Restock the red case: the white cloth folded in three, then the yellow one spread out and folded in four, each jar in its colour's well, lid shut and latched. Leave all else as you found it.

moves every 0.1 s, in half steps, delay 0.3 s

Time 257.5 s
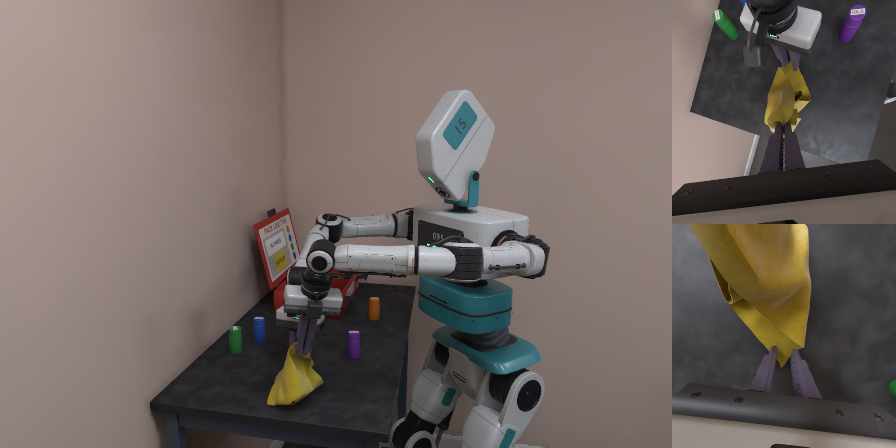C510 R473665568500600499406500533019e490577638 L477630522481595524597514522004e565567501

R500508504500500500495
hold
hold
hold
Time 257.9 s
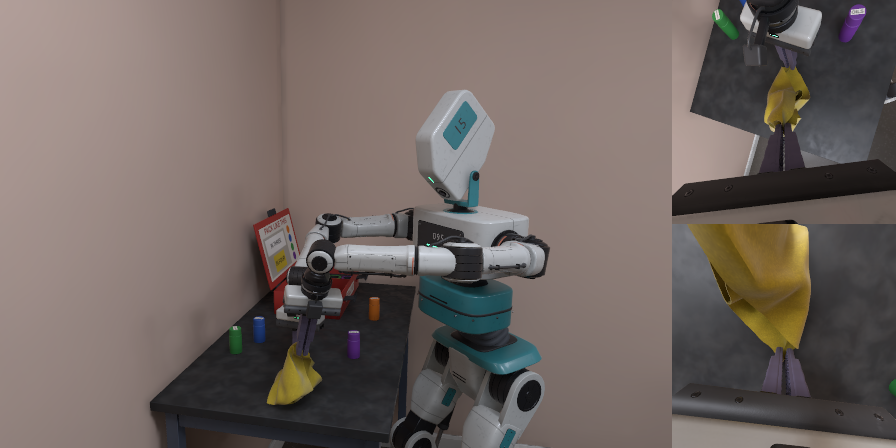C510 R473665568500600499406500533003e490577639 L477630522481595524597514522004e565567501

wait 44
R500502502 L498496500
R500494502 L498490500
R500476502502496500500 L500478502
R500450504502492502500 L502464502498498502500
R500420506502488506500 L504446502496498502500
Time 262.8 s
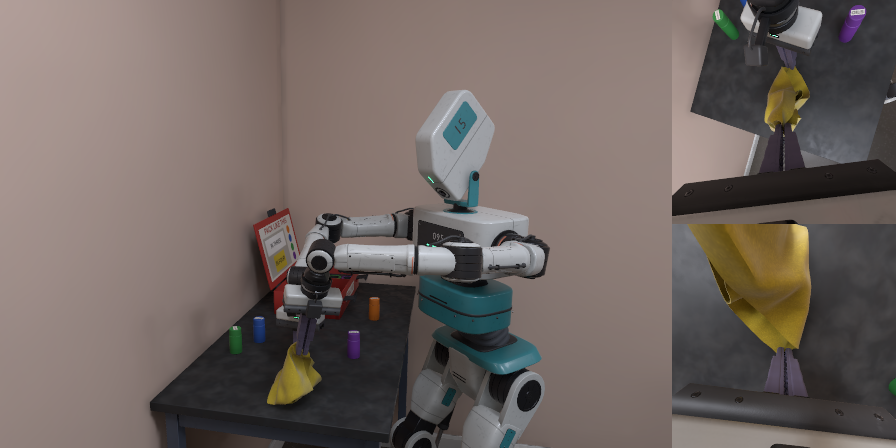C510 R473664568500600500406500533002e490577639 L477629522481595524597514522004e565567502

R500396508502482508500 L506434502494500504500
R500382510502478508500 L508426504492498504500
R500376512504476508500e510432514 L508422502490498504500
R500374512504476510500e516428514 L510422504490498504500
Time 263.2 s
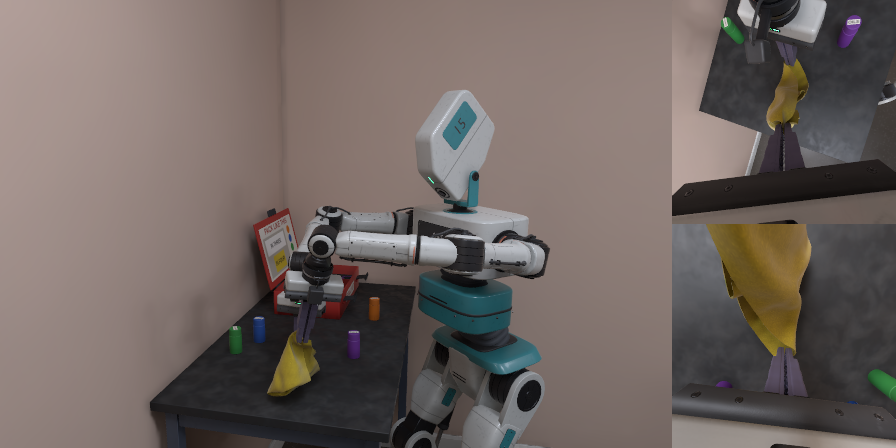C510 R473648569496600501403496524002e490568641 L478618523479595521596517522004e567561502

R502374514504476510500 L512424506492498506500e516452506
R504378524502472512500 L520424510490498506500
R506380532500470512500 L528422516490498506500
R506382540500470512500 L534422522490498506500
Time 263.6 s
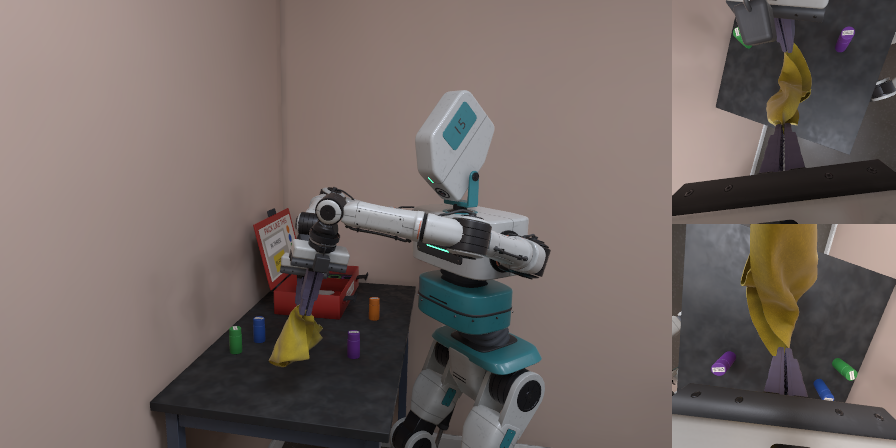C510 R473620572488599501401488506002e493553645 L480601524475596514595522522004e570551503

R508382542500468514500 L536424522488498506500
R510384546500466514500 L540426524488498506500
R512390552498466514500 L546428528490496506500
R517406564498466514500 L558438535488496508500
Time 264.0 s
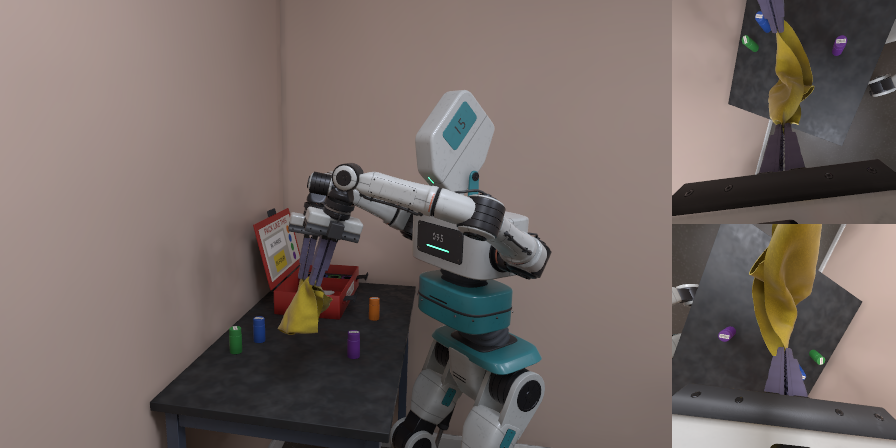C510 R474594580478597496404477483002e497541656 L487584528469595505593529522004e576541503

R521424578496464514500 L570452543488498508500e554456499
R525444588494464514500e521504610 L580464551488498508500
R527460592494466514500 L582474553488498508500
R521474574496472510500 L566484541490498504500
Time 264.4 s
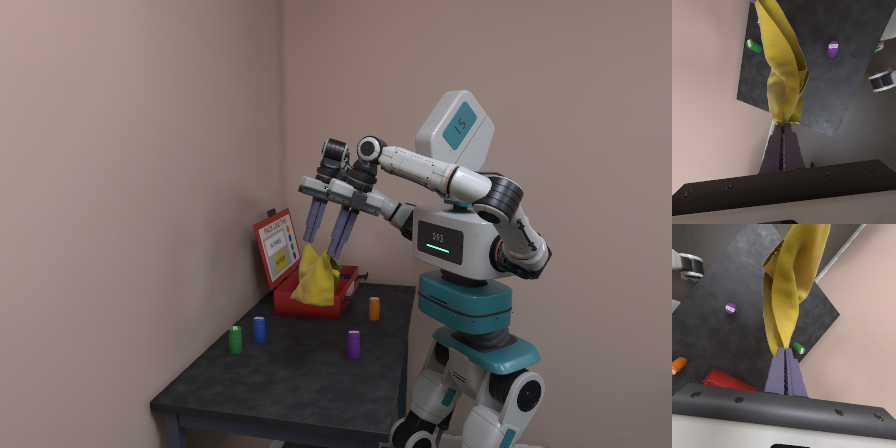C510 R478573594469594486416466459002e501537673 L499570535463593496591537521004e586531503

R512486548498482506500 L544490526494498502500
R504496520500492502500 L520496512
L506500502
R500500500
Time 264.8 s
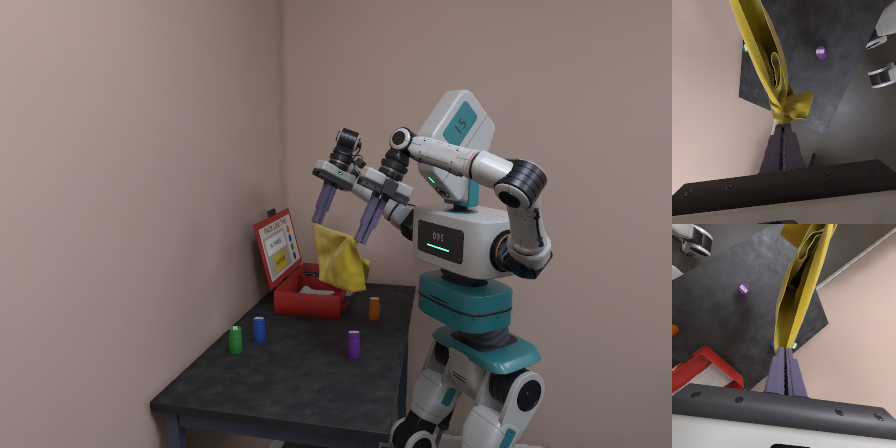C510 R483566610465590475429457444002e505541692 L514566545458590488588543520004e595525503

hold
hold
hold
hold
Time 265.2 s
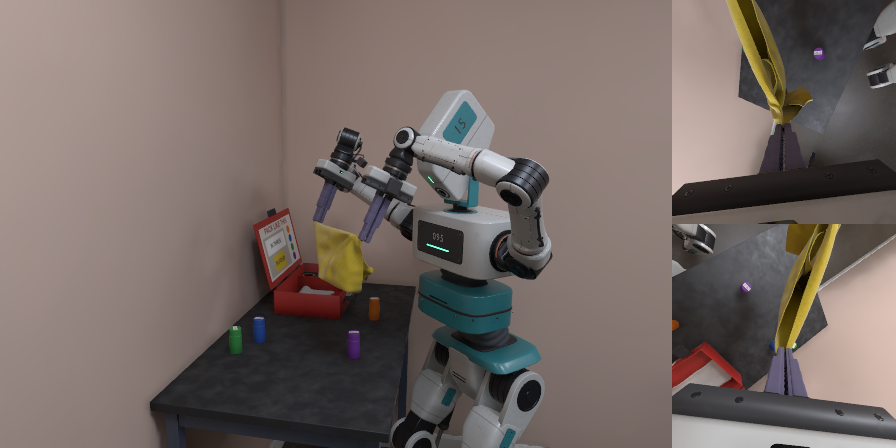C510 R483566610465590475430457443002e505541693 L515566545459590488588543520004e595525504

hold
hold
hold
hold
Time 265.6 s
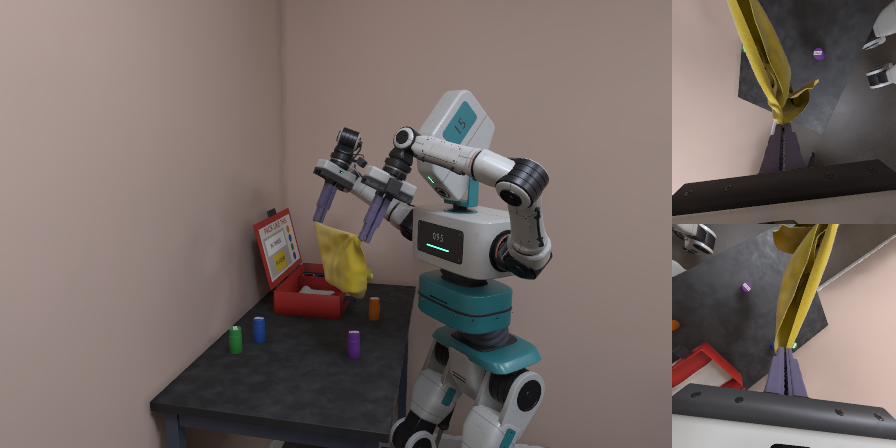C510 R483566610465590475430457443002e505541693 L515566545459590488588543520004e595525504

hold
hold
hold
hold
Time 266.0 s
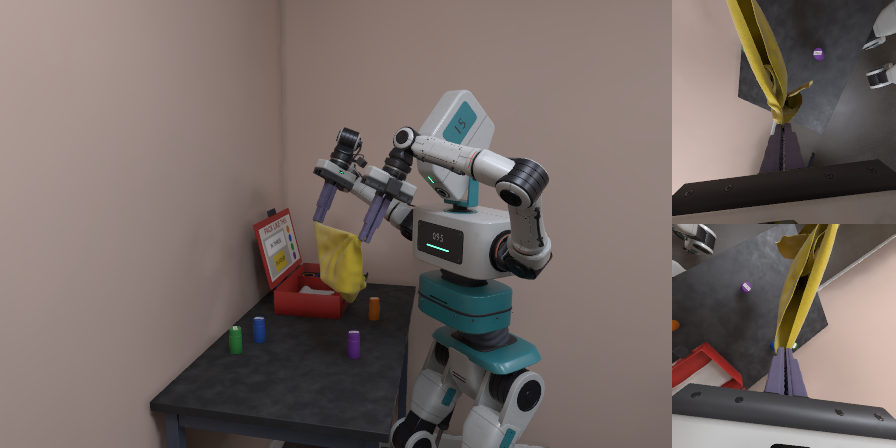C510 R483566610465590475430457443002e505541693 L515566545459590488588543520004e595525504

hold
hold
hold
hold
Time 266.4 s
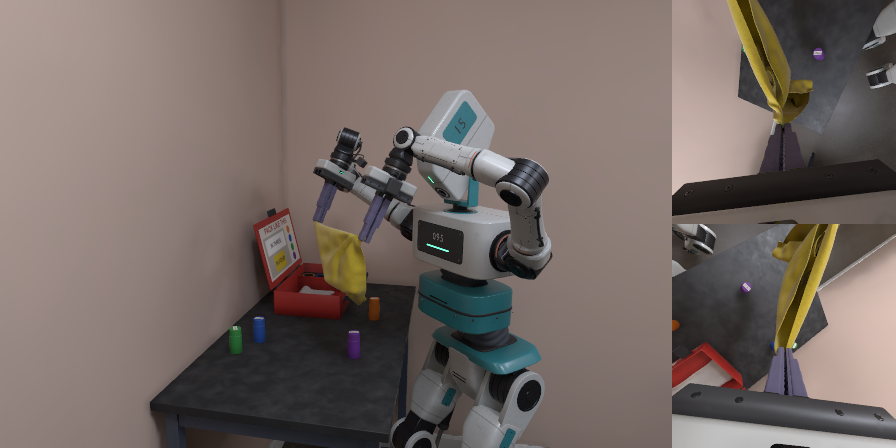C510 R483566610465590475430457443002e505541693 L515566545459590488588543520004e595525504

hold
hold
hold
hold
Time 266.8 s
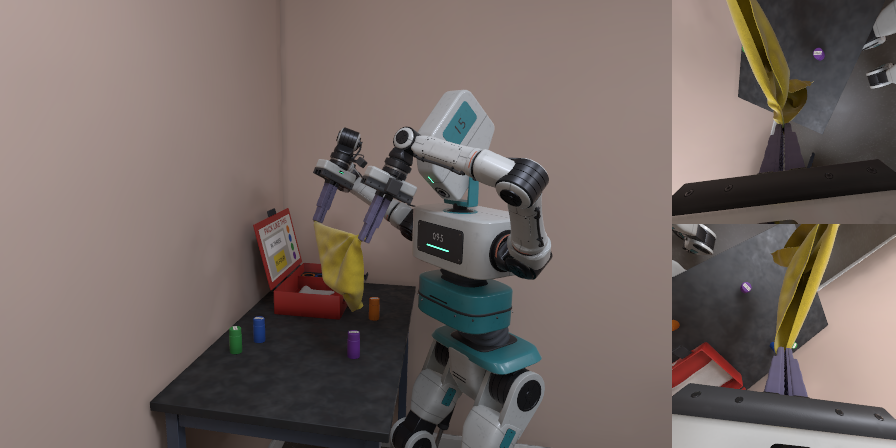C510 R483566610465590475430457443002e505541693 L515566545459590488588543520004e595525504

hold
hold
hold
hold
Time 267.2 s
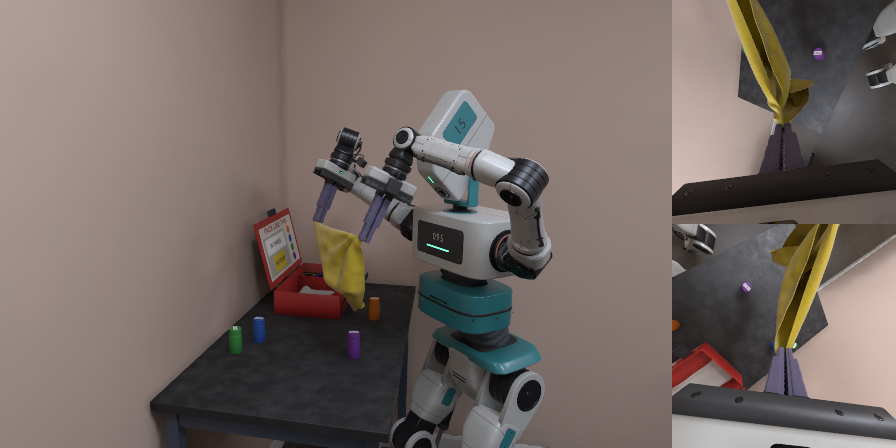C510 R483566610465590475430457443002e505541693 L515566545459590488588543520004e595525504

hold
hold
hold
hold
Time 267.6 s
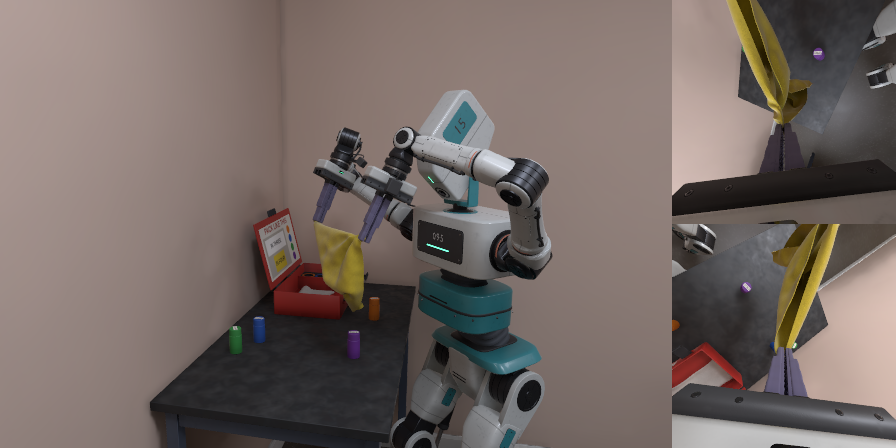C510 R483566610465590475430457443002e505541693 L515566545459590488588543520004e595525504

hold
hold
hold
hold
hold
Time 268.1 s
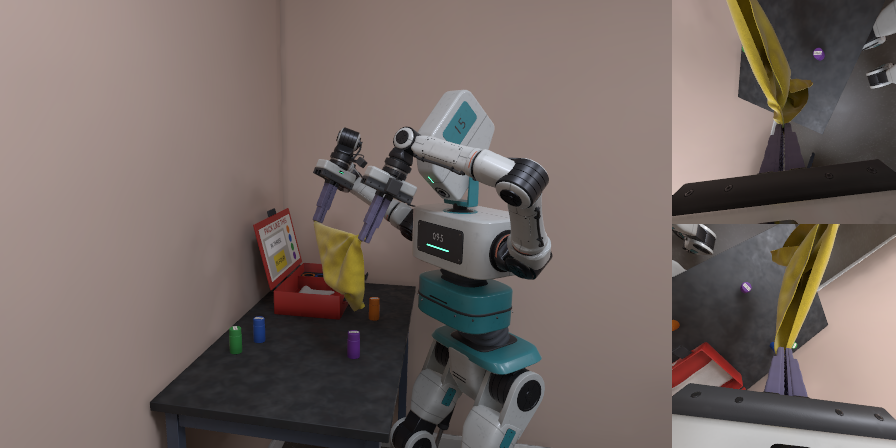C510 R483566610465590475430457443002e505541693 L515566545459590488588543520004e595525504

hold
hold
hold
hold
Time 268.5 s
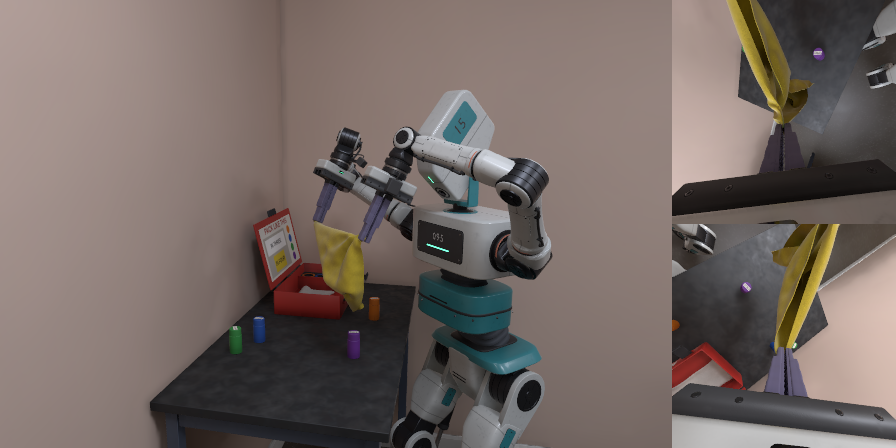C510 R483566610465590475430457443002e505541693 L515566545459590488588543520004e595525504

hold
hold
hold
hold
hold
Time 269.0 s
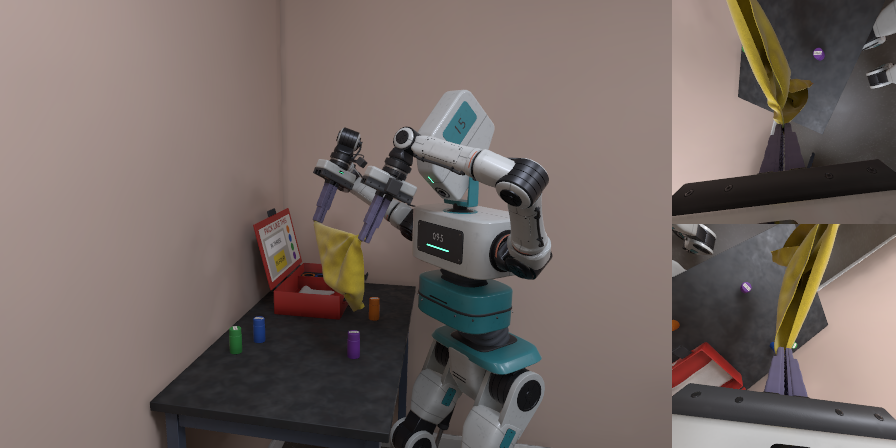C510 R483566610465590475430457443002e505541693 L515566545459590488588543520004e595525504

R500500502
R498500506 L502500496
R496500508 L504500492
R494500510 L506500490
R494500510 L506500490
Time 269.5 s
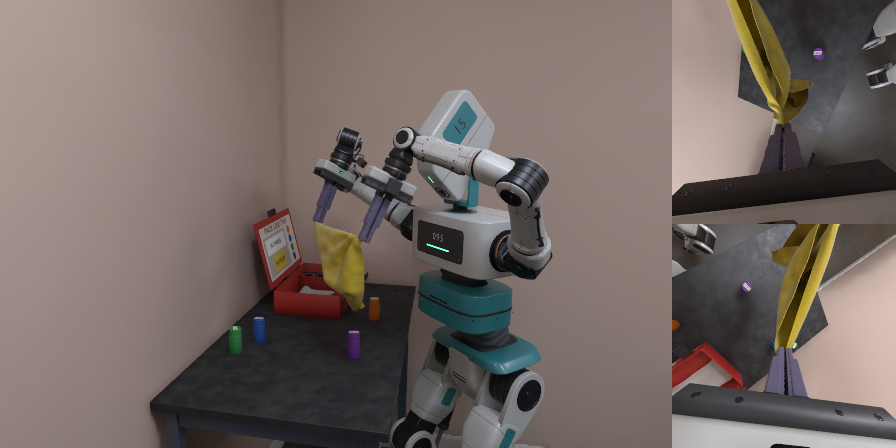C510 R483566611465590475430457443002e505541693 L515566545459590488588543520004e595525503

R496500508 L504500492
hold
hold
hold
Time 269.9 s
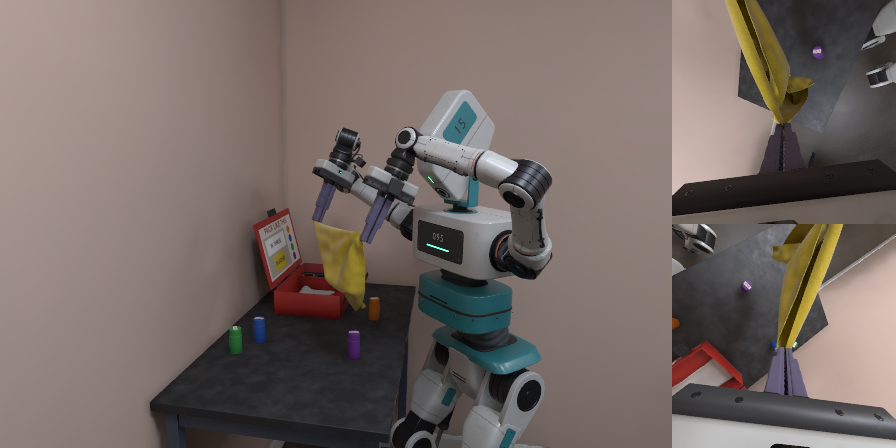C510 R482566612465590475430457443002e505542694 L516566543459590488588543520004e597526502

hold
hold
hold
hold
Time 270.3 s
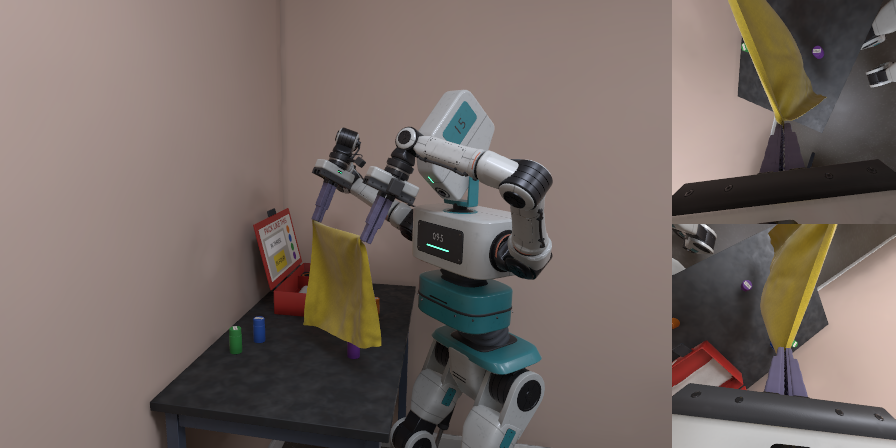C510 R482566612465590475430457443002e505542694 L516566543459590488588543520004e597526502

hold
hold
hold
hold
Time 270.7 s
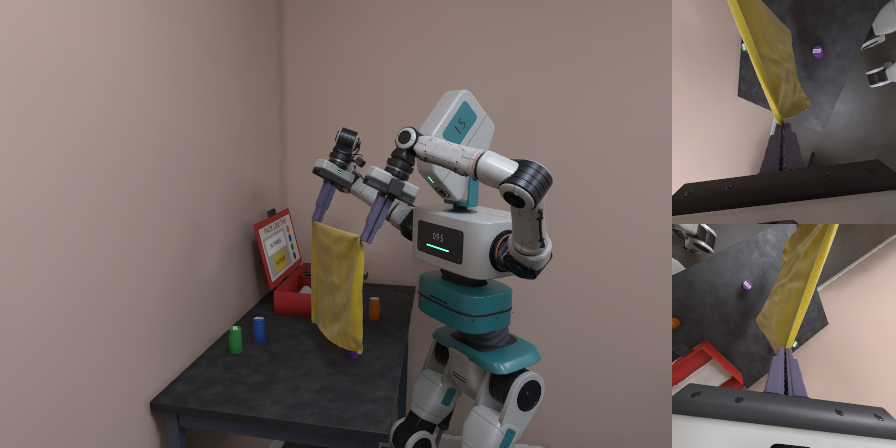C510 R482566612465590475430457443002e505542694 L516566543459590488588543520004e597526502

hold
hold
hold
hold
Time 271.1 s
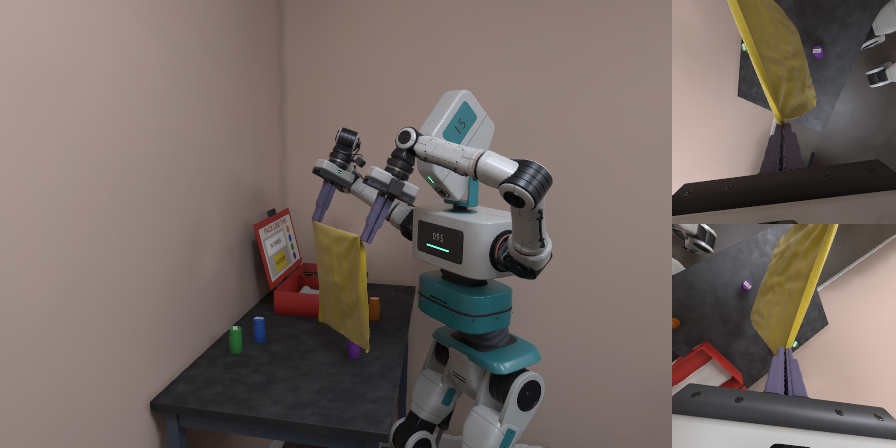C510 R482566612465590475430457443002e505542694 L516566543459590488588543520004e597526502

hold
hold
hold
hold
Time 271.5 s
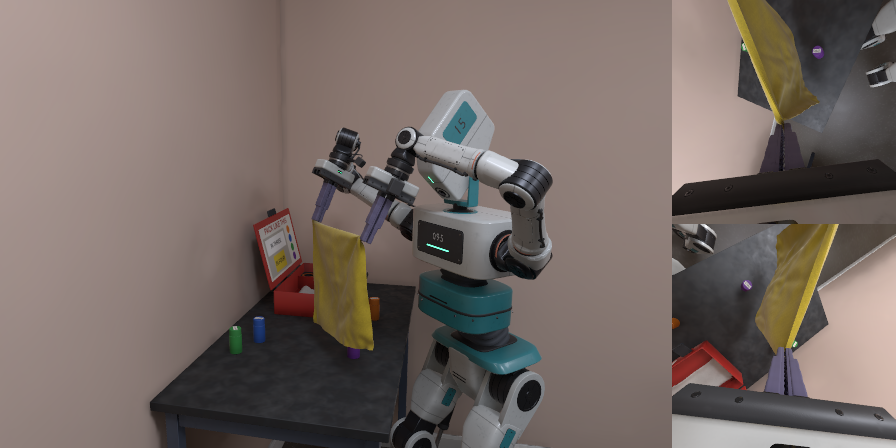C510 R482566612465590475430457443002e505542694 L516566543459590488588543520004e597526502

hold
hold
hold
hold
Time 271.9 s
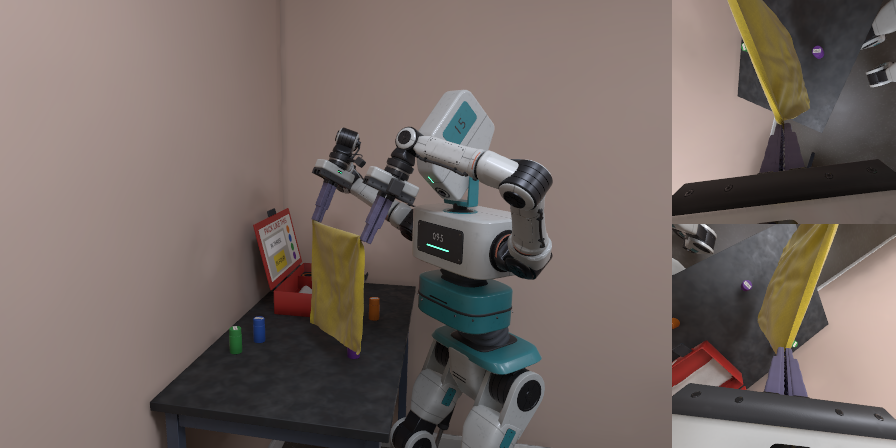C510 R482566612465590475430457443002e505542694 L516566543459590488588543520004e597526502

hold
hold
hold
hold
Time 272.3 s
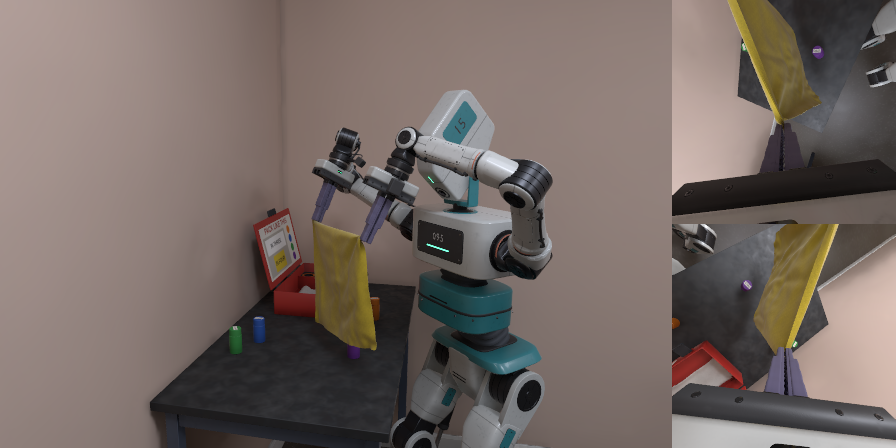C510 R482566612465590475430457443002e505542694 L516566543459590488588543520004e597526502

hold
hold
hold
hold
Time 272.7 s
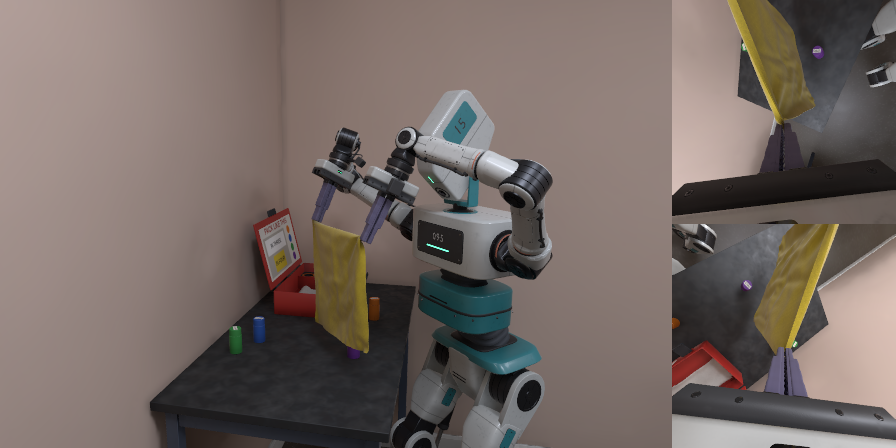C510 R482566612465590475430457443002e505542694 L516566543459590488588543520004e597526502

hold
hold
hold
hold
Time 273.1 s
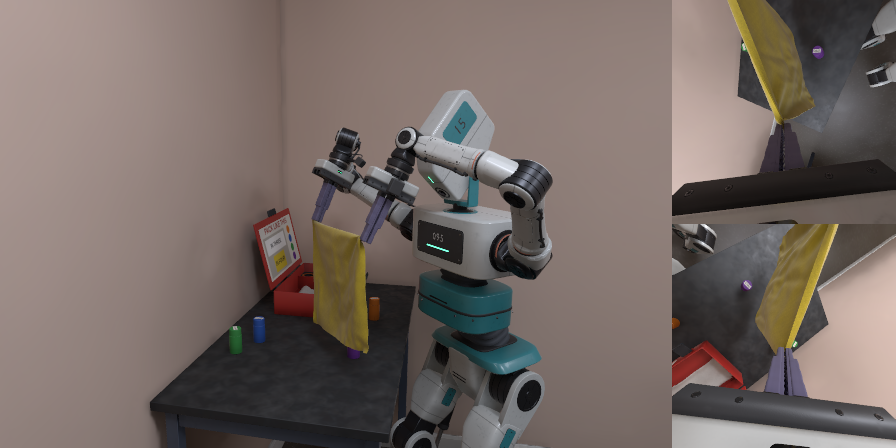C510 R482566612465590475430457443002e505542694 L516566543459590488588543520004e597526502

hold
hold
hold
hold
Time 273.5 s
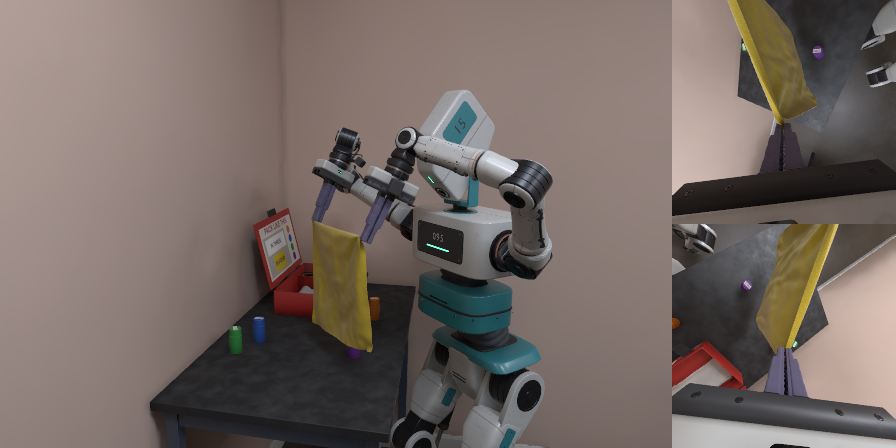C510 R482566612465590475430457443002e505542694 L516566543459590488588543520004e597526502

hold
hold
hold
hold
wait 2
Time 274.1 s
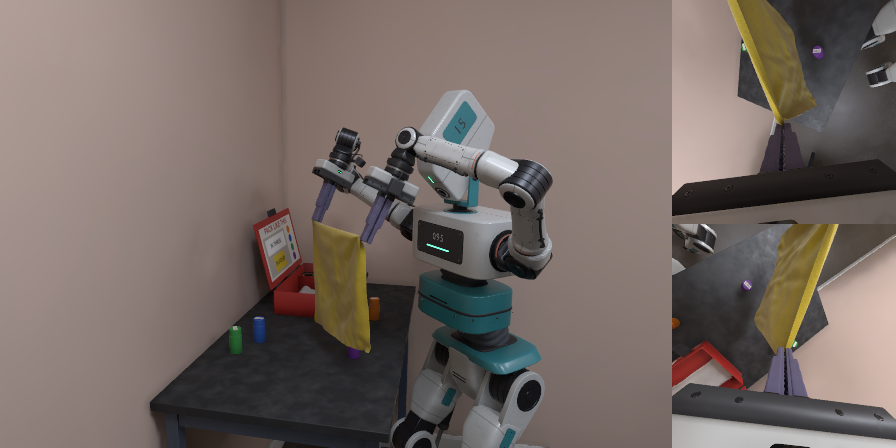C510 R482566612465590475430457443002e505542694 L516566543459590488588543520004e597526502

hold
hold
hold
R482500492498502502500 L482500490500498502500
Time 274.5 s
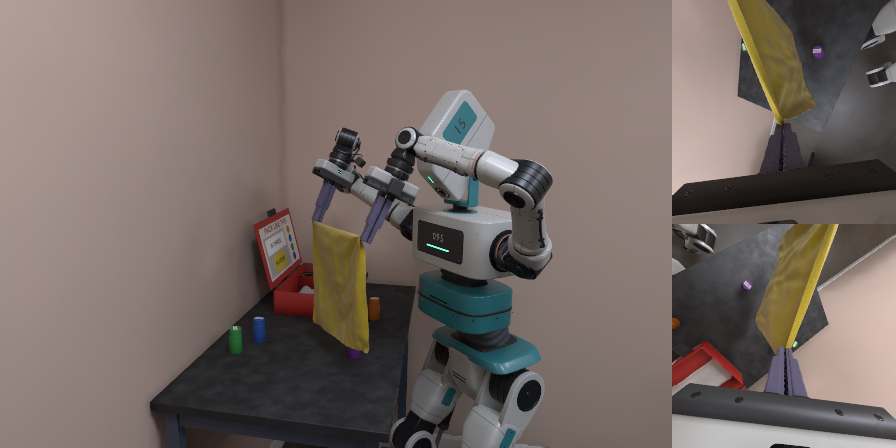C510 R482566612465590475430457443002e505542694 L516566543459590488588543520004e597526502

R460500482494506504500 L460500480500494508500
R430500467490510508500 L430500465500490512500
R404500453488512512500e486502474 L406498455498488518500
R389500445484514514500e484502468 L390498447498486522500
R383500443482514514500e482506464 L381498443498486524500
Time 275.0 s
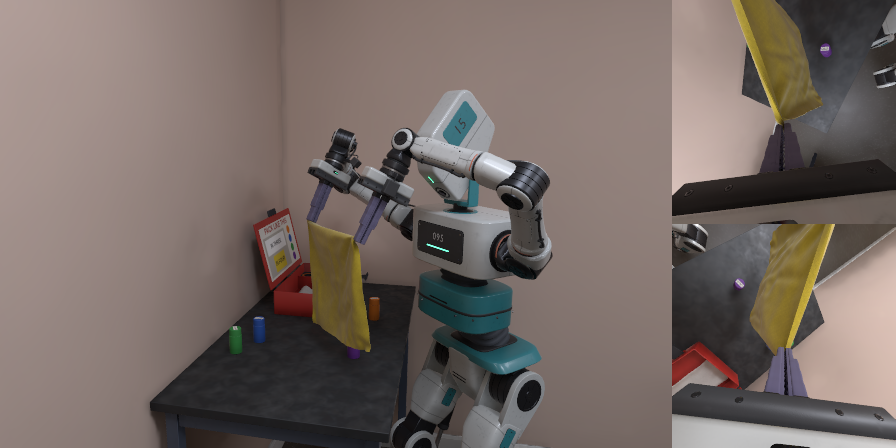C510 R474566608461588472429453448002e503543692 L507566539455588487585547523004e594527502

R379498441482514516500 L379498443498486524500
R379500441482514516500 L379498443500486524500e452518520
R381504441480514516500 L379502443500486524500
R381510443480514516500 L379508443500486526500
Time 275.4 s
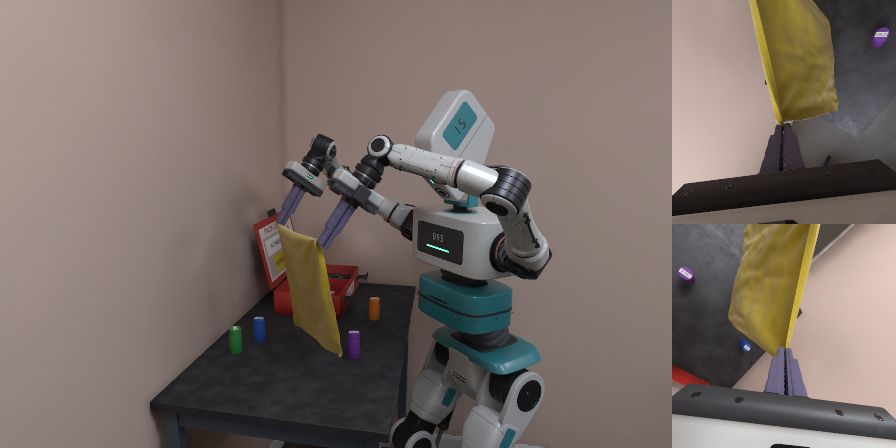C510 R449566596450580467430441461002e499544684 L483566527443580481574560531004e584531505

R381518443480514516500 L381516443500488526500
R385524443480512514500 L385522443500488526500
R392530447480510514500 L392528447500488524500
R402536455482510512500 L402534453502490522500
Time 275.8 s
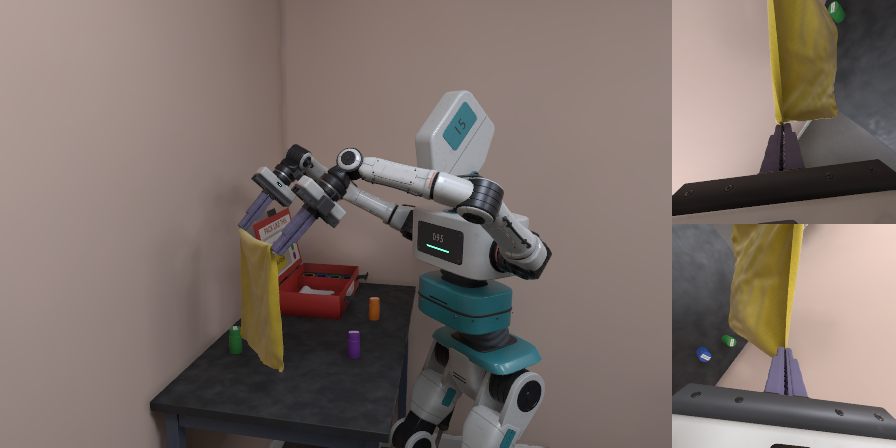C510 R424568584439570462433429477002e494548672 L457568515433570476560570539004e572538510

R432548469488508504500e490524460 L432546469504494514500
R468560484496506496500 L468558484506496502500
R512566506506504484500 L510564504508496486500
R546568522512502474500 L544566522512498474500
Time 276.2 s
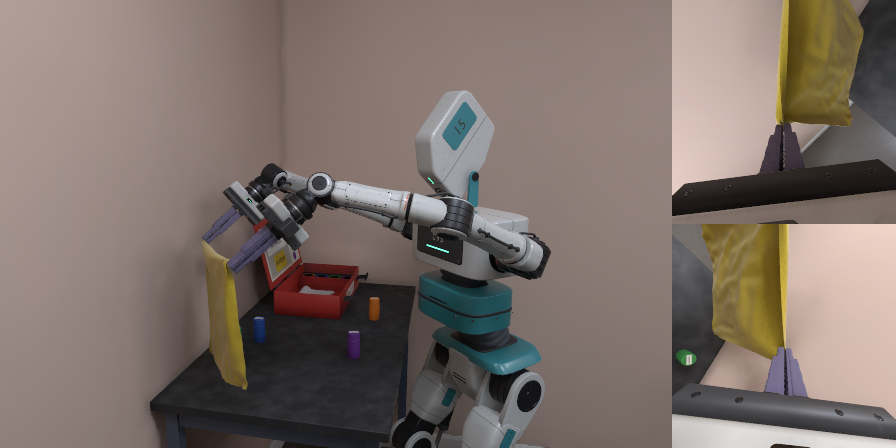C510 R404576574433562459436424490002e491554661 L437576506427562473548576544004e560548516

R568562533516500466500 L568562535518500466500
R580558539520500460500 L580558537520500460500
R580560539520500458500 L580560537520500460500
R574566535520500460500 L576566537520500460500
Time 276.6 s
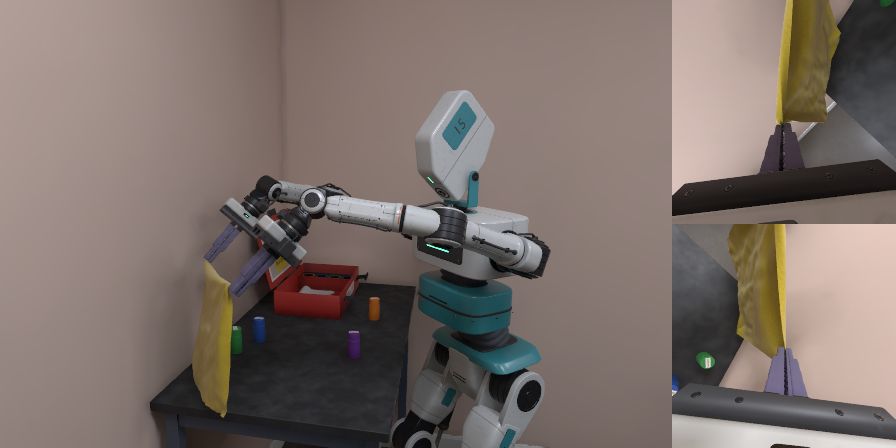C510 R412591578445576465423438486002e490556661 L445590509439576478559562552004e560551515

R570574533518500464500 L570572533518500462500
R566576531518498466500 L564578531516500466500
R564578529518498466500 L562578531516500466500
R562576527516500466500 L562576529516500466500
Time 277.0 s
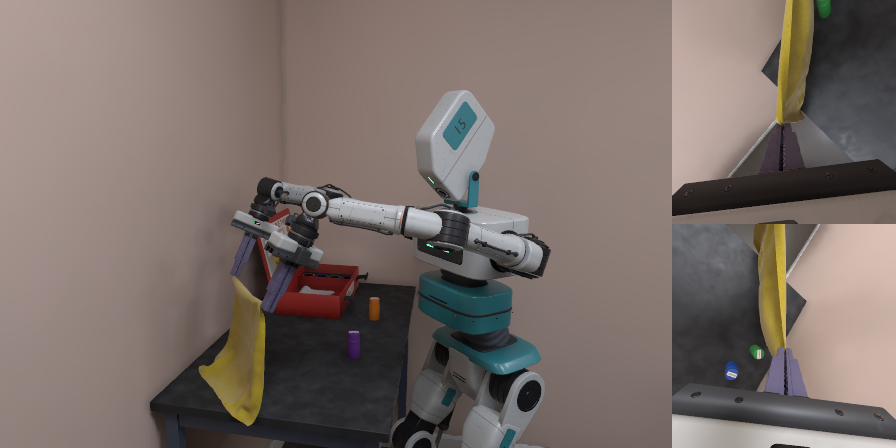C510 R428605586469592477409464480002e490558662 L461605517463592490573535558004e560554514

R562576529516500466500 L562574531516500466500
R562574531516500466500 L564574531516500466500
R564574529516500468500 L562574531516500468500
R564572529518500468500 L562574529516500468500
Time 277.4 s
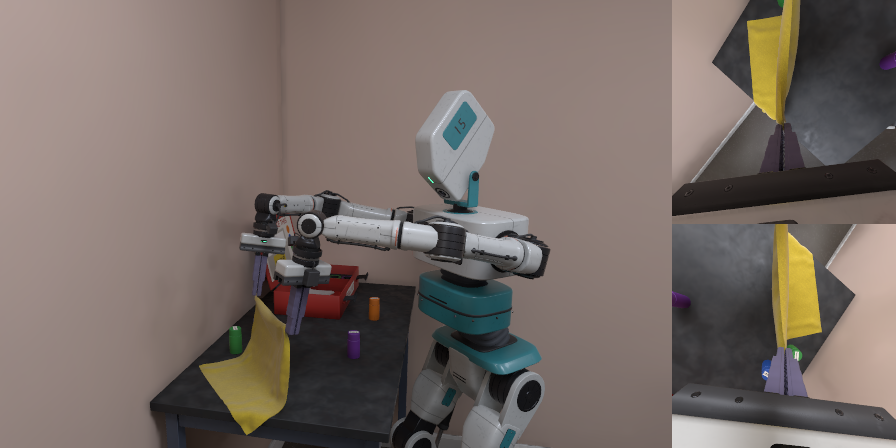C510 R442622592493599489403491476002e488564661 L475622524487599502579509561004e558561513

R562572531518500466500 L562572529516500466500
R560570531516500466500 L562570531516500466500
R560568529516500468500 L562568531516500468500
R560564527514500472500 L560564527514500470500
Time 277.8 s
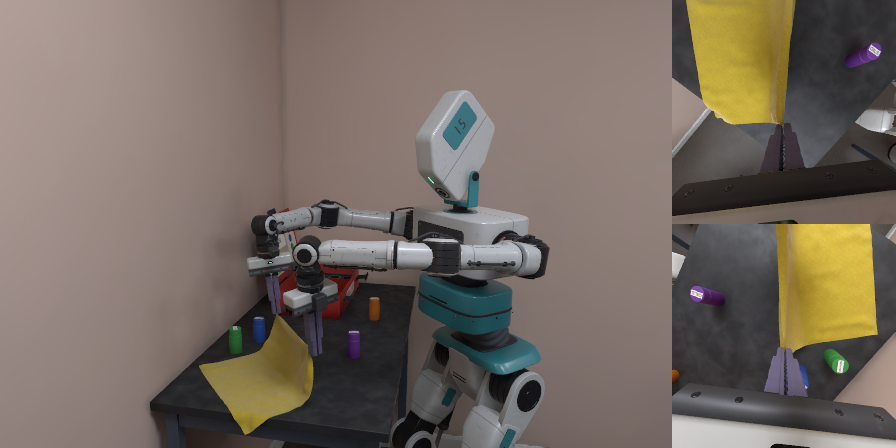C510 R456638599518598501404518477002e487572659 L489638531512598514578482560004e555570514

R556556527512500476500 L556556525512500476500
R552546526510500480500e500524502 L552546526510500480500e506528494
R546534522508500486500 L546534522508500486500
R538528520506500490500 L538528518506500490500
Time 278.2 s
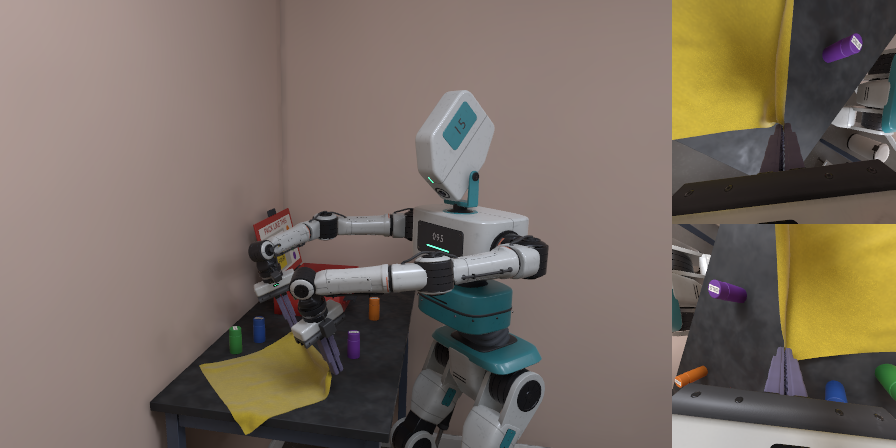C510 R469652605539591511411541480002e487581657 L502652537533591524571459557004e554581516

R526526514504500492500 L526526512504500492500
R514524506502500494500 L514524508502500494500
R502518500 L502518502
R496512498500500500506 L496512498500500500504
